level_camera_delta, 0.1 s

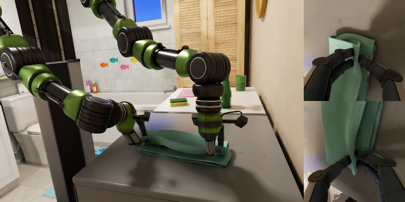R -54 291 659, 36 81 45, -23 55 -80, 3, tips 0 -13 147, 12 7 148, -12 8 148. L 155 289 558, 25 85 46, -40 52 -75, 4, tips 0 14 146, 12 -7 147, -12 -7 148. Camera 1191, -2 25 97, 100 9 0

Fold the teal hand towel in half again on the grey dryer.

R500500500500500500497t500512495i500491496m500491497 L499501500500500500496t500491497i500508497m500507497
